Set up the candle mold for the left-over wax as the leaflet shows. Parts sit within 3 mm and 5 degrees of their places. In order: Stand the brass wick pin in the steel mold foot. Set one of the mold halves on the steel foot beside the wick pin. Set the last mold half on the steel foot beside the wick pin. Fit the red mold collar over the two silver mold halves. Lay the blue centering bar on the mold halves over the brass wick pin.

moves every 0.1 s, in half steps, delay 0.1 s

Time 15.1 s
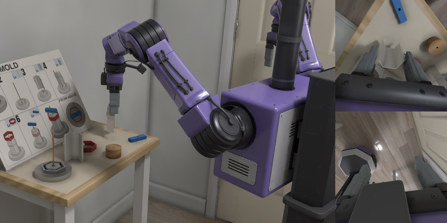C519 R614606720500600500570500571094e602540638 L460629624500600500502500400056e488554549

L431438376500532500500
L432438375499532499500
L431438373497532500500
L429438375497532500500e481496394
L429438375499532501500e483504397
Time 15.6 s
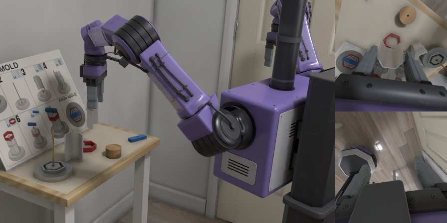C519 R614606720500600500570500571094e602540638 L447617601500600500482500402056e482549527

L429438375500532500500e485510401
L429440375500532500500e491514407
L429438375497530500500e493516415
L429438375497530500500
L431442379497530500500
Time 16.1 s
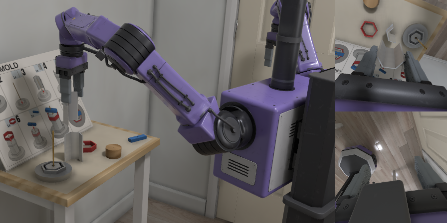C519 R614606720500600500570500571094e602540638 L433605577500600501462501407056e479551508

L437450388499528501500
L451468410499524501500
L465490435499520501500
L481526462e487526470
L494556480500508500500
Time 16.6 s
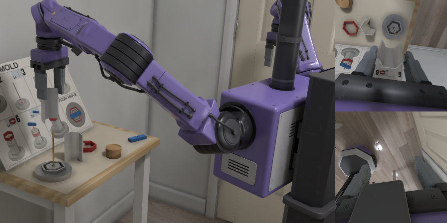C519 R614606720500600500570500571094e602540638 L423599559500600500447500415056e479554497

L501578490500504500500
L504586493
L507584496
L508580497
L508578497e487534479
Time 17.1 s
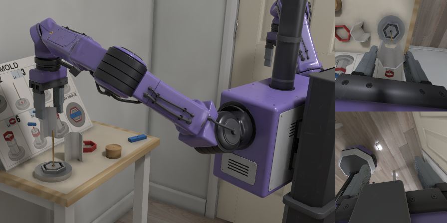C519 R614606720500600500570500571094e602540638 L423613557500600500445500416056e476560492

L507576496
L507570496
L504560496
L506542497
hold
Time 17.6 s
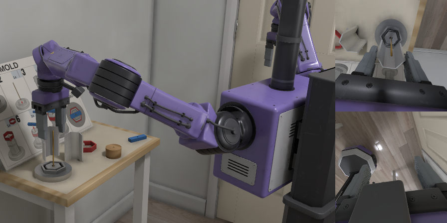C519 R614606720500600500570500571094e602540638 L424627556500600500445500416056e474566489

hold
hold
hold
L500510500
L500520500
L500530500
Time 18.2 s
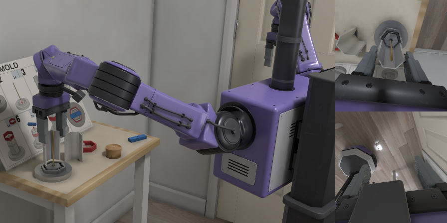C519 R614606720500600500570500571094e602540638 L425629556500600500445500416056e473567488

L500530500
L500522500
L500512500
hold
hold
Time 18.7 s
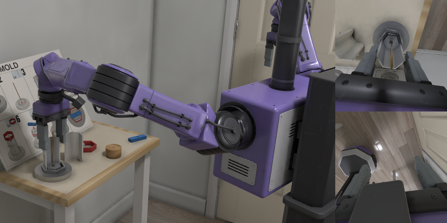C519 R614606720500600500570500571094e602540638 L425634556500600500445500416056e473568488

hold
L500500500500500500520
hold
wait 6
L500486500500508500500
L500470500500516500500e500500497
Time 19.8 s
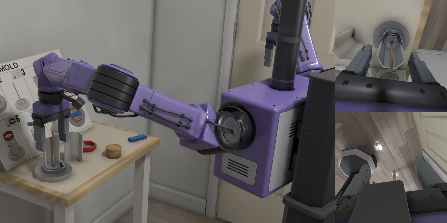C519 R614606720500600500570500571094e602540638 L425634556500600500445500416076e473568488

L501446501500528500500e504494499
L503430503500538500500e504490501
L504428510500546500500e504486507
L509436517500552500500
L514456525500554500500
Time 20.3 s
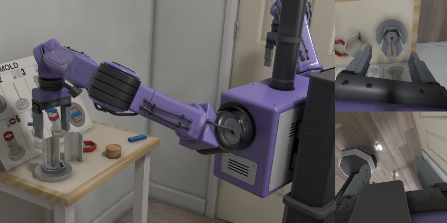C519 R614606720500600500570500571094e602540638 L425623557500600500429500430076e473567488

L517474534500556500500
L522494541500554500500
L526510548500554500500
L529526553500554500500
L530538558500554500500
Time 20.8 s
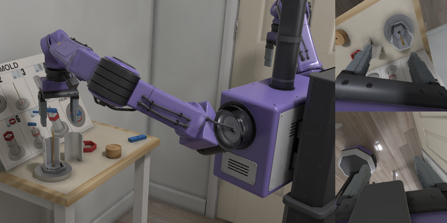C519 R614606720500600500570500571094e602540638 L429620564500600500409500460076e473565492

L532544559500554500500e482514533
L530546558500552500500e482516533
L527540549501544499500e483516528
L522530538501534499500
L514518522
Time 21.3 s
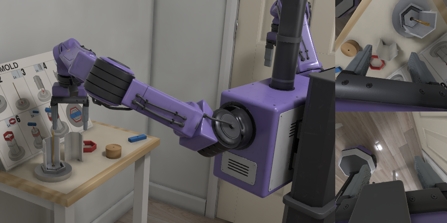C519 R614606720500600500570500571094e602540637 L434628574500600500400500492076e470567498

L507510513
hold
hold
hold
L500514500
L500530500500502500500
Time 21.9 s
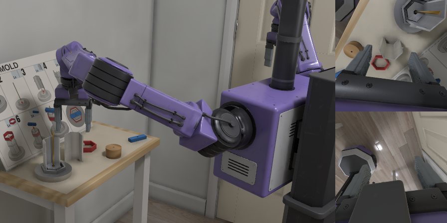C519 R614606720500600500570500571094e602540638 L436630577501600500400501499076e469568500

L500546500
L501548501
L500538500
hold
hold
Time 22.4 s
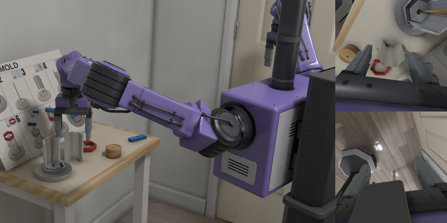C519 R614606720500600500570500571094e602540638 L436637577501600500400501500076e468570500

L501502499
hold
L501500499500500500477
L500500500
hold
hold
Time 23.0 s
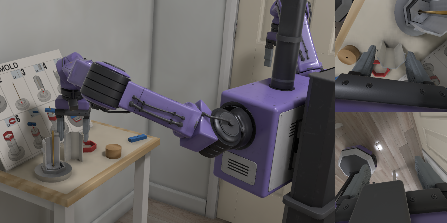C519 R614606720500600500570500571094e602540638 L436638577501600500400501500062e468570500

hold
L500500500500500500495
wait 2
L500494500500506500500
L500486500500514500500
L500474500500526500500
L500464500501536501500
L500458497501546501500e500504492
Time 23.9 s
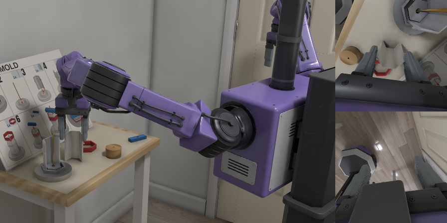C519 R614606720500600500570500571094e602540638 L436636577501600500400501505056e468570500

L500456497500550500500e500504492
L500460494500552500500
L500464492500552500500
L500468489500552500500
L501472487500552500500
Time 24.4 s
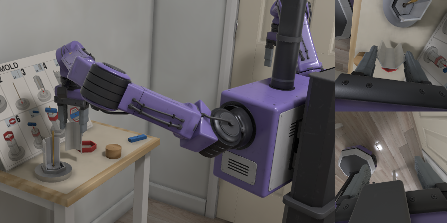C519 R614606720500600500570500571094e602540638 L436629576500600500407500536056e468571499

L500474486500554500500
L500478483499554501500
L500482480499554501500
L500484480500552500500
L500488477500552500500
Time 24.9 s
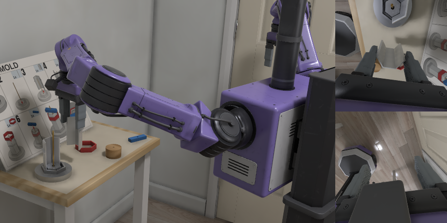C519 R614606720500600500570500571094e602540638 L436624573500600500425500566056e468572496

L501490476500552500500e498522479
L500494475500552500500
L501496473500552500500
L500498472500552500500
L500500469500552500500
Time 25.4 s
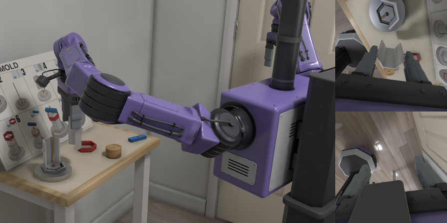C519 R614606720500600500570500571094e602540638 L436622569500600500452500588056e468575492

L500504469500554500500
L500506466500554500500
L500508466499554499500
L498508465499552499500
L497508466500552500500
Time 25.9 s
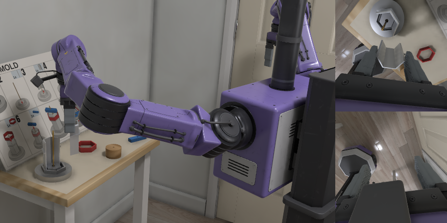C519 R614606720500600500570500571094e602540638 L435623563500600500486500599056e468580486

L497510469500552500500
L494510469500552500500
L493510470500552500500
L487510473499552501500
L483510478500552500500
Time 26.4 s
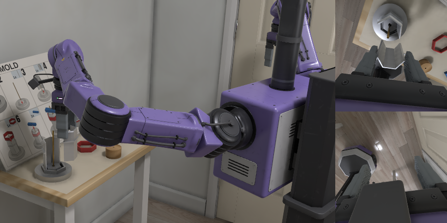C519 R614606720500600500570500571094e602540638 L435625557500600500521500598056e469584482

L474510483500550500500
L467510490500546500500
L462508502500534500500
L462506510499524501500
L470504513
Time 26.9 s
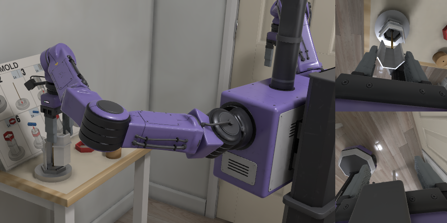C519 R614606720500600500570500571094e602540638 L430627554500600500551500586056e469586481

L483502509
L493500504501502501500
hold
hold
hold
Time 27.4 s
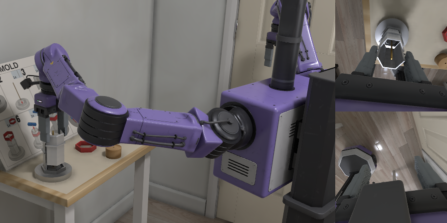C519 R614606720500600500570500571094e602540638 L426627555499600499555501583056e468585484

L497508503
L493518504500502500500
L493528504
L494532503
L497532503
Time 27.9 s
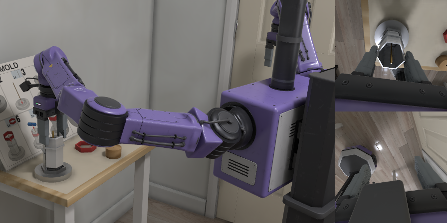C519 R614606720500600500570500571094e602540638 L425630556499600500556501583056e468585484

L499534501
L497534500
hold
hold
hold
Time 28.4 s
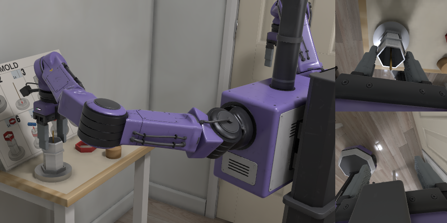C519 R614606720500600500570500571094e602540638 L425633556499600500556500583056e468586484

hold
hold
L499512499499500499520
hold
hold
hold
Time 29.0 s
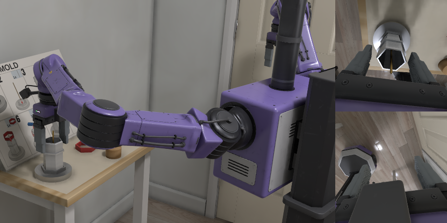C519 R614606720500600500570500571094e602540638 L425635556500600500556501583076e468587484

hold
L501498501
hold
hold
hold
